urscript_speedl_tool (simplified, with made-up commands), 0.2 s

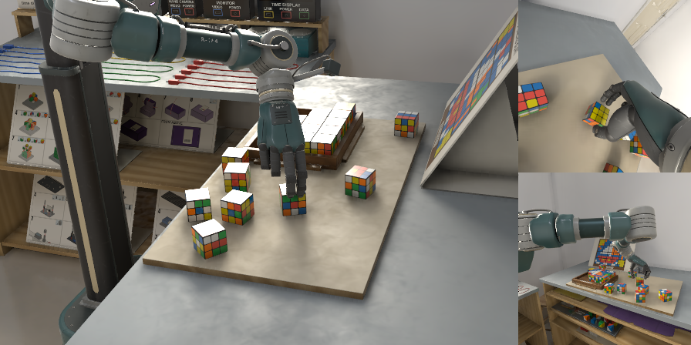R 22 589 1107, 0 100 0, 9 0 -100, 51, tips 15 14 124, 24 80 125, 6 80 126, -10 40 66, -22 39 60. Base. Camera 657, -3 46 89, 100 6 0

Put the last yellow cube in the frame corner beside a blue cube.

speedl(in_tool([-0.001, -0.003, 0.038, 0.00, 0.00, 0.00]), a=5)
rq_move(123)
set_thumb([0.000, 0.008, 0.000])
set_index([0.000, -0.010, 0.000])
set_middle([0.000, -0.008, 0.000])
set_ring([0.000, 0.000, 0.000])
set_little([0.000, 0.000, 0.000])
set_base([0.000, 0.000, 0.00])
